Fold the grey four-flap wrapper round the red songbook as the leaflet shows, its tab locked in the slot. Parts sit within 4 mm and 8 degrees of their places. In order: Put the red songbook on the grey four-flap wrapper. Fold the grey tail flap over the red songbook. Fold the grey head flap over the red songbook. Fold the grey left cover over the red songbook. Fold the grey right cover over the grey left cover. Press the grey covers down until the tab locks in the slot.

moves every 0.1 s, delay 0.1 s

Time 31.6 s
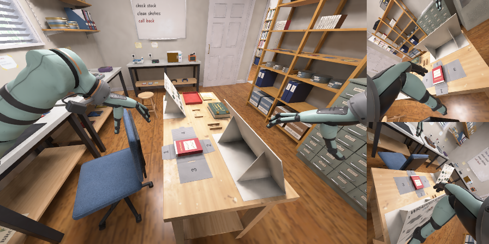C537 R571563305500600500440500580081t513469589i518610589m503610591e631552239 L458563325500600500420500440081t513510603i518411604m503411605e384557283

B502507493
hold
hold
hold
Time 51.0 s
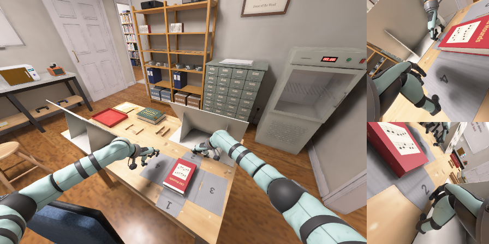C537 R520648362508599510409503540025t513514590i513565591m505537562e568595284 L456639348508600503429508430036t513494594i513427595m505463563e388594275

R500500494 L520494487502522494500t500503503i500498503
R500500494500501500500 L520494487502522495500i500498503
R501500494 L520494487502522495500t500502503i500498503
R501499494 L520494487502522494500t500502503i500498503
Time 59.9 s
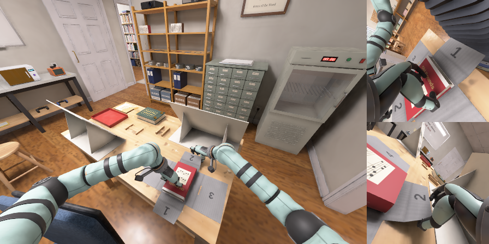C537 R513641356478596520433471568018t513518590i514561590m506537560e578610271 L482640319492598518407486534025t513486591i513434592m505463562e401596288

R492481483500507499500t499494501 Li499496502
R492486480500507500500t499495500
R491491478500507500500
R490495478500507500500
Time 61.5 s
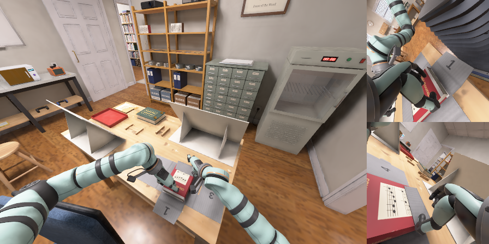C537 R505638337478592531468463587028t514512590i513567592m505537562e570627251 L479636310505600507411501545028t513487591i513431593m505463562e395595283

R500502500t500499500 L483504457483515484500t500498500i500503499m500500499
L484509461486513487500t500503501i500499499m500500501
Rt500498500 L489512470491508492500t500499500i500501500m501500500
L493512481495504497500t500496499i501505498m500500498
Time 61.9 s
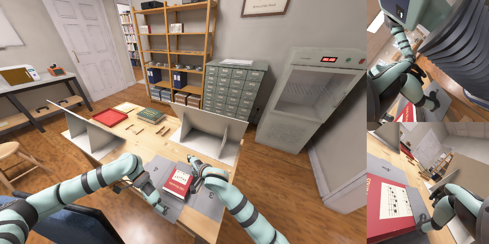C537 R505639337478593531468463587027t513513590i513567592m505537562e571627251 L473638291526594481427533560026t513486591i513432592m505463562e389599273

L497507491t500502500i500501500m500500501
L499502497m500500501
Rt501498501 L500500498i500498500
hold
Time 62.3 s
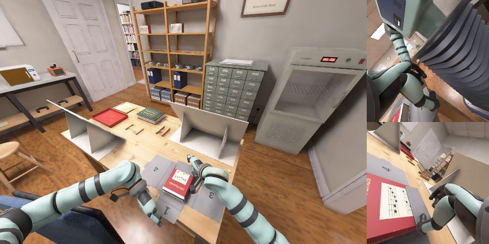C537 R505639337478593531468463587027t513512590i513567592m505537562e571627252 L471641286528593476430537561026t513487591i513434592m505463562e387601269

Rt500497501
hold
Rt500497500
Le499497503
Le498493505
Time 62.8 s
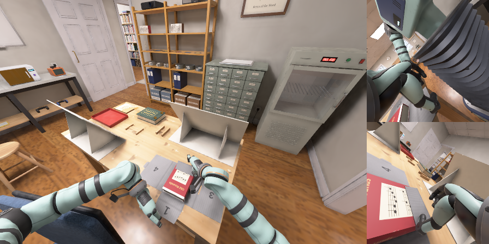C537 R505638338478593531468463587027t513512591i513567592m505537562e571627252 L471642286528593475430537561028t513489591i513433591m505463563e387601269

hold
hold
Rt500497500 L501500500
L501506500
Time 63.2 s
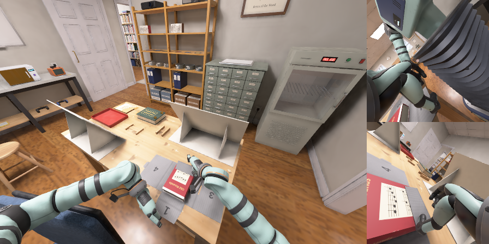C537 R505638337478593531468463587027t513512591i513567592m505537562e570627252 L471642286528593475430537561028t513489591i513433591m505463563e387599270

L502513499
L502516500500499500500
Rt501496500 L502514502
L503509504
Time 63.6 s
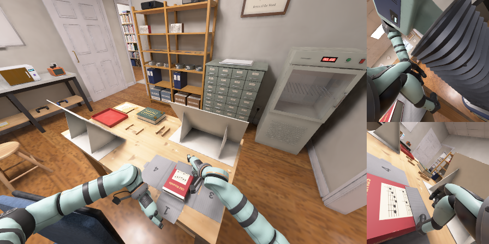C537 R505638337478593531468463587028t513512591i513567592m505537562e570627252 L471648286528593475430538560028t513489591i513433591m505463563e388602269

L504504507
L505500508
L505497508
L503494505500501500500
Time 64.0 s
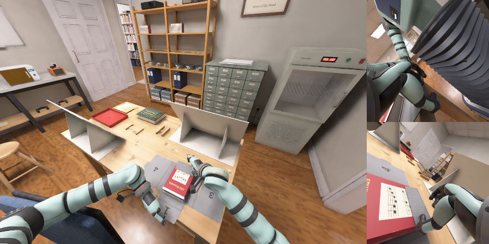C537 R505638338478593531468463587028t513512591i513567592m505537562e570627252 L473650289528593475430538560028t513489591i513433591m505463563e391604271

L501491502500502500500
L501489501501503501500
L501489501502504501500
L501492500
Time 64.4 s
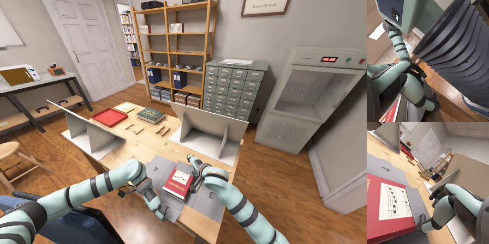C537 R505638338478593531468463587028t513512591i513567592m505537562e570627252 L473646290527593475432537563028t513489591i513433591m505463563e392602274

L501496500
hold
Lt499499499
hold
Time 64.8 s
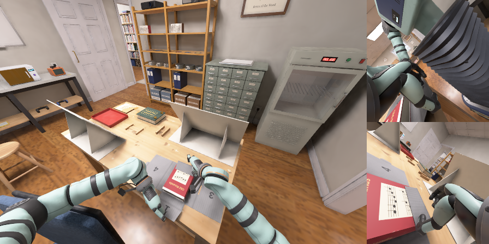C537 R505638337478593531468463587028t513512591i513567592m505537562e570627252 L473645291526593475432536564028t514489591i513433591m505463563e392601275

hold
L503488502502499503500
L505478506504498504500t499502500i500498500
Rt501496499 L508476511503497503500
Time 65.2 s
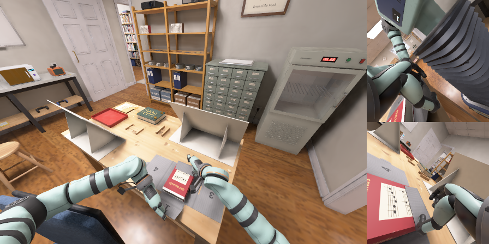C537 R505638337478593531468463587028t513511591i513567592m505537562e571627252 L474642292524594478431533564027t513488590i513433591m505463563e392600276

L510478515501496501500t499503501i499497501
L511481519500493500500t499503500
L513485522499489500500t499503501i499498502
L514489524498484498500t500504502
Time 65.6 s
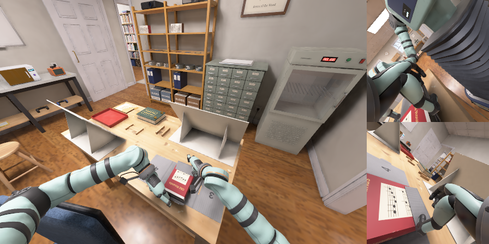C537 R505638337478593531468463587028t513511591i513567592m505537562e570627252 L478633299524595481425531558032t513491591i513430592m505463563e393596281

L515492525497479495500t500504502i500498502
L513496525496471493500t501504503
L510498524494464492500t501504503i500498502
Rt501496499 L507500522491460492500t500504504i500498503
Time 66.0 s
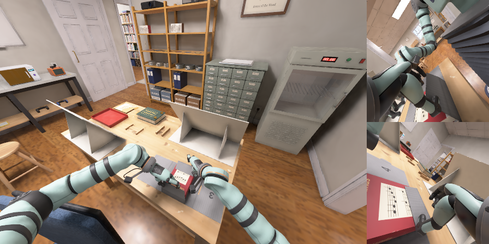C537 R505638337478593531468463587028t513511591i513567592m505537562e570627251 L484631311538592487412540524037t514495594i512428594m505463563e394598279

L504502520489458493500t497504504i500497503
L502505519488457495500t496503505i500497504
Rt502496499 L499506518487458495500t496503504
L498505514486461495500t496504504i501497504e500518478
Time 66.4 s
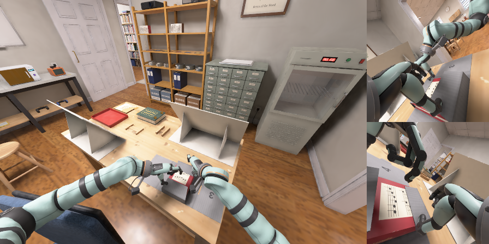C537 R505638338478593531468463587028t513512591i513567592m505537562e571627252 L486632321550587499420545460044t513500599i512424598m505463563e389602270

L497504510486464497500t496502502i500498503e516540468
L495503511484468501500t500502504i500496506
L494503511482473503500t501499502i500498503
R501499500500500500500 L501499500500500500500t501500503i500496503
